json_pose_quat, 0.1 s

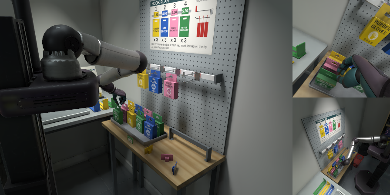R 349 553 161, 5 23 -97, 97 23 11, 7, tips 15 36 124, 24 58 126, 6 58 125, -10 40 66, -22 39 60. Base. Camera 84 -667 606, 34 89 -31, 93 -35 0
{"arm": {"position": [0.349, 0.553, 0.161], "rotation": [0.050, -0.613, -0.782, -0.108], "gripper": 0.007, "thumb": [0.015, 0.036, 0.124], "index": [0.024, 0.058, 0.126], "middle": [0.006, 0.058, 0.125], "ring": [-0.010, 0.040, 0.066], "little": [-0.022, 0.039, 0.060]}, "base": [0.000, 0.000, 0.000]}

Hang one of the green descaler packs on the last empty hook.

{"arm": {"position": [0.349, 0.554, 0.157], "gripper": 0.009, "thumb": [0.015, 0.033, 0.124], "index": [0.024, 0.060, 0.125], "middle": [0.006, 0.060, 0.125], "little": [-0.021, 0.039, 0.060]}}
